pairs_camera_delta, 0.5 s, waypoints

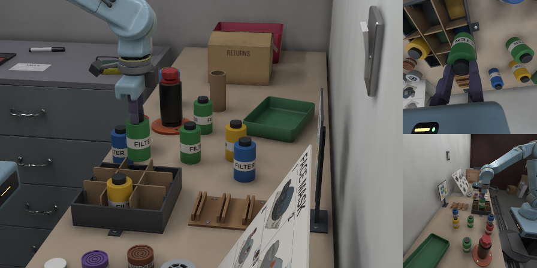R -130 -47 1230, 2 91 42, 17 -41 89, 26. Camera 643, -1 -91 -41

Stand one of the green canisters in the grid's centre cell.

position x=-16 y=+27 z=-60 rotation rx=-0.2 ry=+0.0 rz=+0.0 grip=-26
